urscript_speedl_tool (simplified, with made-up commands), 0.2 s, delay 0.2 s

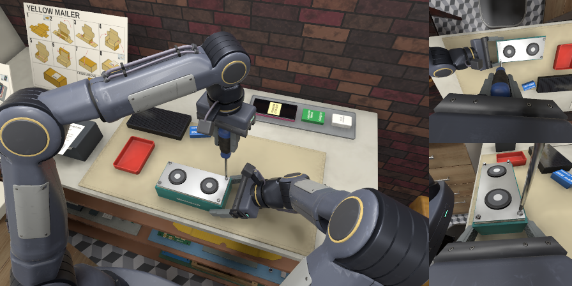R -12 716 373, -77 58 27, 33 0 95, 90. L 5 515 401, 0 100 0, -87 0 49, 29. Base. Camera 1542, -3 79 61, 100 4 0

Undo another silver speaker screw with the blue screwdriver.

right: speedl(in_tool([0.000, 0.000, 0.000, 0.00, 0.00, 0.00]), a=5)
right: rq_move(70)
left: speedl(in_tool([0.006, 0.001, -0.001, 0.00, 0.00, 2.08]), a=5)
left: rq_move(254)
set_base([0.000, 0.000, 0.00])
